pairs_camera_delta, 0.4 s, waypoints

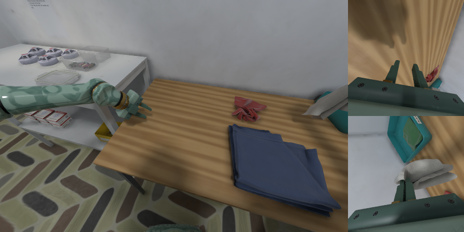R 686 -128 370, 55 3 83, -44 86 26, 2. L -132 -17 553, 53 29 79, 60 -79 -11, 34. Base. Head 0 47. Camera 1253, 0 -68 -73

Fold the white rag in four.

R: position x=+67 y=+15 z=-9 rotation rx=+8.7 ry=+9.7 rz=+11.9 grip=-2 | L: position x=+0 y=+0 z=+0 | base forward=+0 left=+0 turn_left=+0.0
